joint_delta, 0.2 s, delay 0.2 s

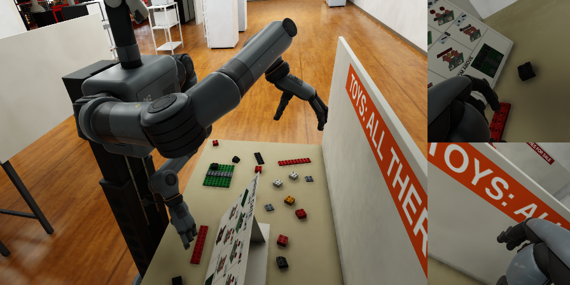R joints 94 42 -63 95 -114 91 -109, 537 50 1238, 0 0 -100, 100 0 0, 96, tips 17 -13 122, 29 106 123, 6 107 125, -18 107 121. L joints 7 16 -94 102 -29 -70 68, 202 -144 814, 0 1 -100, -83 56 0, 26, tips 17 -17 107, 27 -76 110, 6 -44 75, -13 -41 67. Torso joints 768. Base. Camera 590 -631 1606, -36 76 -55, 92 37 -9

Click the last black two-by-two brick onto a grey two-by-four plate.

R501500501500501501500500 L565369496376585535460501t499500500i499500500m500500500r500500500 B500500500
